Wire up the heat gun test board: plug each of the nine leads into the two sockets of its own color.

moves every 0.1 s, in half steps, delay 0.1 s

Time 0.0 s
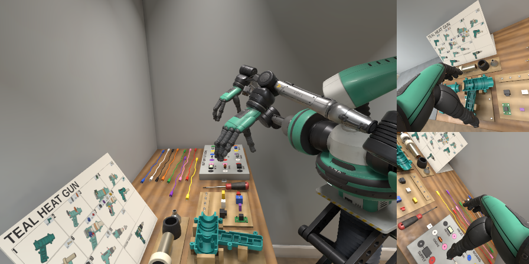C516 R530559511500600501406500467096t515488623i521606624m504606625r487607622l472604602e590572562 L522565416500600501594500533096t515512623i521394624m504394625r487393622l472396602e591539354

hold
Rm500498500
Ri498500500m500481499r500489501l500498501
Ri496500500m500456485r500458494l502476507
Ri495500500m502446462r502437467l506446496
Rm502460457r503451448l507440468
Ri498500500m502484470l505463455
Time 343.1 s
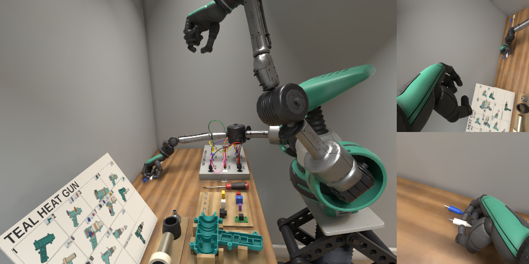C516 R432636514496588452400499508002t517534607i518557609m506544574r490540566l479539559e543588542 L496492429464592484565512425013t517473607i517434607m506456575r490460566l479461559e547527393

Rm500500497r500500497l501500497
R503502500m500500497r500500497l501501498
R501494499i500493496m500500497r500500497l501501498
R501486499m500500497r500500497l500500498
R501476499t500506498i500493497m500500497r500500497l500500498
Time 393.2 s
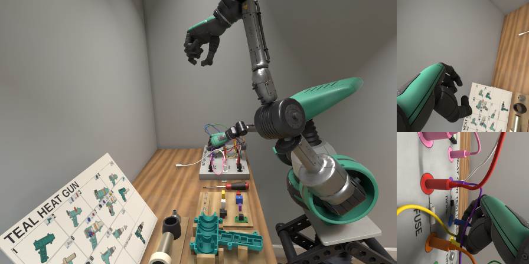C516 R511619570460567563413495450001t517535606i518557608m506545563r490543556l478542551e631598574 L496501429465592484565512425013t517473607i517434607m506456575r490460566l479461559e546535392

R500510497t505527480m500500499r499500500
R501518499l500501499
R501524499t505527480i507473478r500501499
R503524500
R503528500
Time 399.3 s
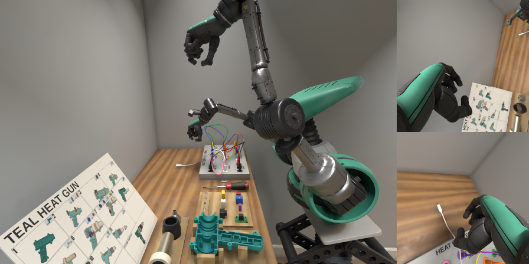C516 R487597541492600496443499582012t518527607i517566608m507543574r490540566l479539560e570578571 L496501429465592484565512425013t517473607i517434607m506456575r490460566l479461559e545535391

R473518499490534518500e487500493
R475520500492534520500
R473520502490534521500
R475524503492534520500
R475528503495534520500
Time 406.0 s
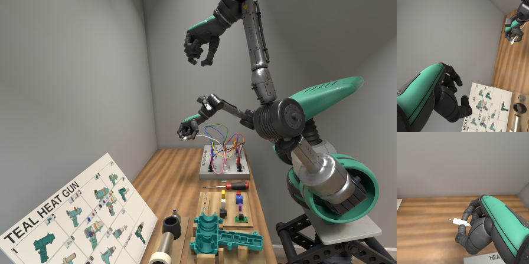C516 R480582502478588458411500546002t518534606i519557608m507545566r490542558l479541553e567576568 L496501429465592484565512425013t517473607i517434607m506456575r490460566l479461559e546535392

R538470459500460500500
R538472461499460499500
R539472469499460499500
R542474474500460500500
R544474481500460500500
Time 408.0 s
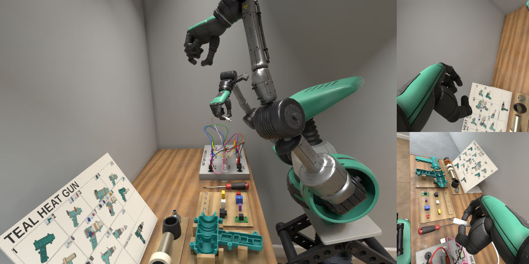C516 R526561504513598487436498423002t518534606i519557608m507545566r490542558l479541553e574576572 L496501429465592484565512425013t517473607i517434607m506456575r490460566l479461559e545535391

R536510527513470521500m500500499
R536516524513470521500
R534522522512470523500i500497499
R531524522510470524500
R530526524509472525500
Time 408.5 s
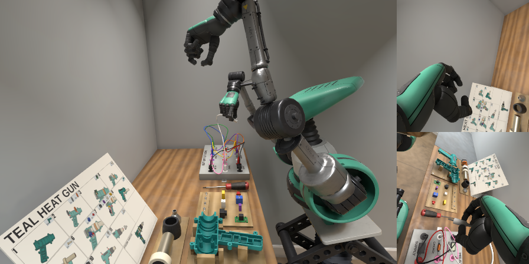C516 R534565511494600499460497408002t518534606i518557608m507545565r490542558l479541553e583580576 L496501429465592484565512425013t517473607i517434607m506456575r490460566l479461559e545535391

R530530524507472524500
R527534524506472525500
R526536525504472527500
R523538528503472528500
R521536530503474525500i501496498m500500501
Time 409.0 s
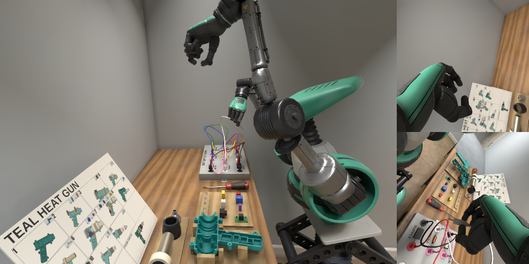C516 R540573517471596501485496401002t518534606i518557608m507545565r490542558l479541553e605585580 L496501429465592484565512425013t517473607i517434607m506456575r490460566l479461559e545535391

R513522518502482516500e562506497
R504508507e521506498
Re499504501
hold
hold
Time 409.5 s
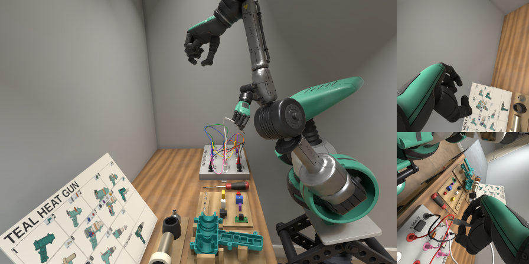C516 R542577521462592498495496400002t518534606i519557608m507545566r490542558l479541553e613586579 L496501429465592484566512425013t517473607i517434607m506456575r490460566l479461559e546535392

R510516515500490511500
R517532534497478523500
R520542548497472528500
R516542552496472530500
R512542556495472528500
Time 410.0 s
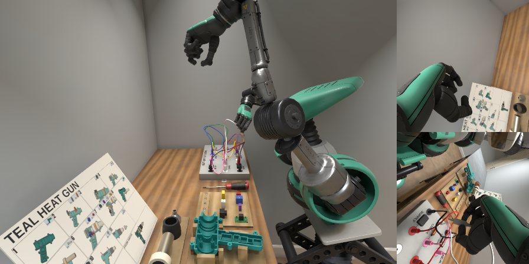C516 R545584528449586490511495401002t518534606i519557608m507545566r490542558l479541553e632588574 L496501429465592484565512425013t517473607i517434607m506456575r490460566l479461559e546535392

R508544561493470527500
R506546562493470524500
R503550562493470524500t501504498m500500499
R499558555493468521500t501505498i501495498m500500498r499500499l500500499
R493564547493468516500t501506497i501494497r499501498
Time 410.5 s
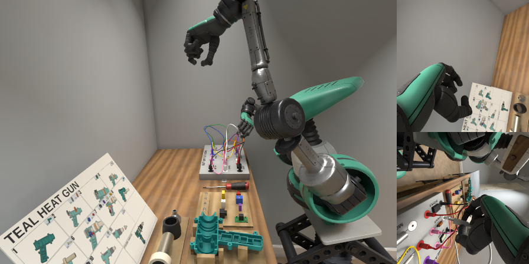C516 R546595542436571469537493407002t518534606i519557608m507545566r490542558l479541553e640593570 L496501429465592484565512425013t517473607i517434607m506456575r490460566l479461559e546535392

R487564524497472509500m500500498
R483558500500478503500t501507497i501493497l500501499
R483552480503486500500r500500499
R484546473501494499500t500505498i500496498
R491528480t500503499i500497499
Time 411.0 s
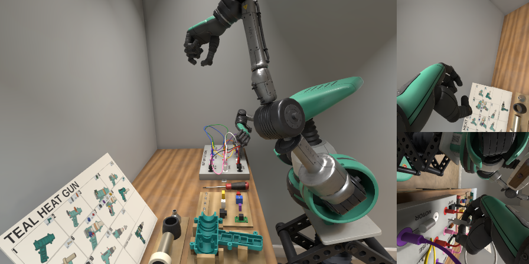C516 R543609544440566455555493416001t518534606i519556608m507545563r490543557l478542551e636593572 L496501429465592484565512425013t517473607i517434607m506456575r490460566l479461559e546535392

Ri500497498m500500501r500500501l501499501
Rm500500502
Rr500499502l501499502
R500500500
hold
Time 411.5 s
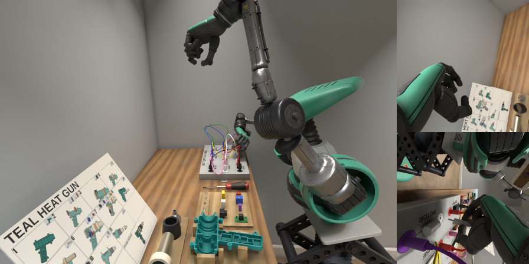C516 R542613542440567455555493417002t518534606i518557608m507545565r490542558l479541553e635593573 L496501429465592484565512425013t517473607i517434607m506456575r490460566l479461559e546535392

hold
R499510499
R497524497
R497526497
R499520499
R500512500
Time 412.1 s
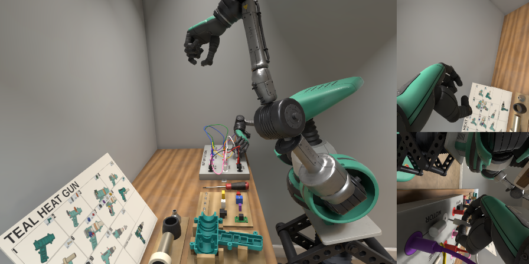C516 R541617542440567455555493417002t518534606i518557608m507545565r490542559l479541553e635593573 L496501429465592484565512425013t517473607i517434607m506456575r490460566l479461559e546535392

R503508500
R506504503
R510502504e510508496
R510502504
R504502501
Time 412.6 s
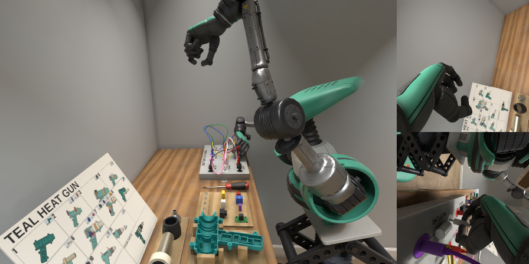C516 R542619542440567455555493417002t518534606i518557608m507545565r490542559l479541553e636593572 L496501429465592484565512425013t517473607i517434607m506456575r490460566l479461559e546535391

hold
Rt501504498i501495498
Rt501505498r500500499l500500499
Ri501494497m500500499r500501498
Rt501507497i502492496
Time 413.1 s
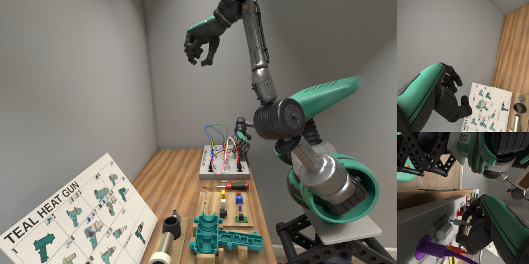C516 R543619542440567455555493417001t517534606i519557608m507545565r490542558l478541553e637594572 L496501429465592484565512425013t517473607i517434607m506456575r490460566l479461559e545535391

R503500500t502515492i503485491m499500500r500500501
R503502500t503524484i505478483m500500501r500500501
R503508503t504528480i505474478m500500499r500500499
R503514503i506474478l500501499
R500520503
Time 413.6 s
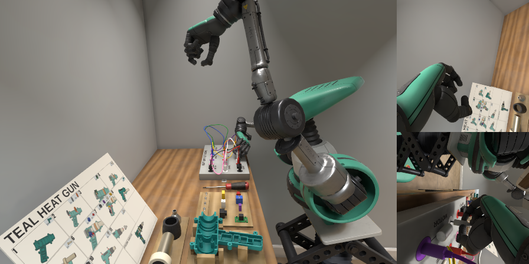C516 R543620542440567455555493417000t516535606i519557608m507545564r490542557l478541552e637594572 L496501429465592484565512425013t517473607i517434607m506456575r490460566l479461559e545535391

R500522503r500501499
R500524503t506527480
R500524503
hold
R499520501
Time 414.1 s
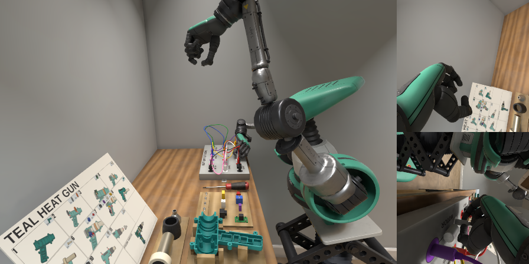C516 R543622543440566455555494417000t514537605i518558609m507544563r490543556l478542551e637593572 L496501428465592484565512425013t517473607i517434607m506456575r490460566l479461559e545535391

hold
R500518500
Rt508526482i507472477m500501499
R500514500t507521487i506477482m500500501r500499501l501499501
R500508500t505507497i502491493m500499506r500498504l501498503
R500504500t504494502i500505498m500500508r500499506l501497505
R500502500t504490503i499508499m500499504r500498508l500499506
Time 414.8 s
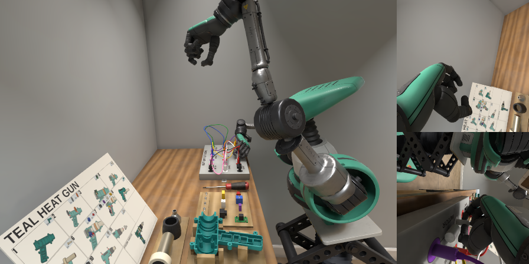C516 R543623543441567455555493417001t515536605i518559607m507544568r490542560l479540554e637593572 L496501429465592484565512425013t517473607i517434607m506456575r490460566l479461559e545535391

R503494503t503490503i499509500m500498505r500498507l500499505
R506484503t501495501m500499506r500498505l500500503
R510464504t500499499i500501500r500500504
R513440507m500501502
R511414508r500501500
